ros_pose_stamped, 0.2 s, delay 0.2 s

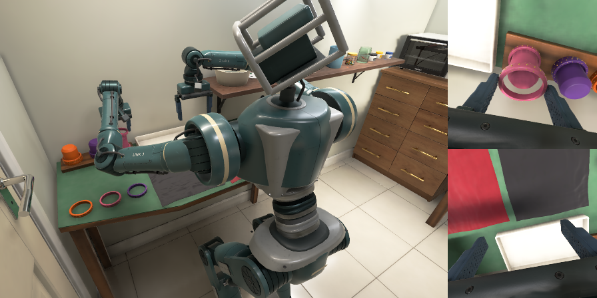R 392 104 965, 0 0 -100, 0 100 0, 110. L 596 368 859, 29 1 -96, -2 100 0, 70. Base. Camera -411 441 1374, 72 -42 -55, -49 -87 2
right_pose: {position: {x: 0.3917, y: 0.1043, z: 0.9650}, orientation: {x: 0.000, y: 1.000, z: 0.000, w: 0.000}}
right_gripper: {position: 0.1100}
left_pose: {position: {x: 0.5964, y: 0.3682, z: 0.8585}, orientation: {x: -0.010, y: 0.989, z: 0.003, w: 0.147}}
left_gripper: {position: 0.0700}
base: {forward: 0.0000, left: 0.0000, turn_left: 0.000}

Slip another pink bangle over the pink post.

left_pose: {position: {x: 0.6054, y: 0.3679, z: 0.8575}, orientation: {x: -0.010, y: 0.989, z: 0.003, w: 0.149}}
left_gripper: {position: 0.0664}
base: {forward: 0.0000, left: 0.0001, turn_left: 0.000}
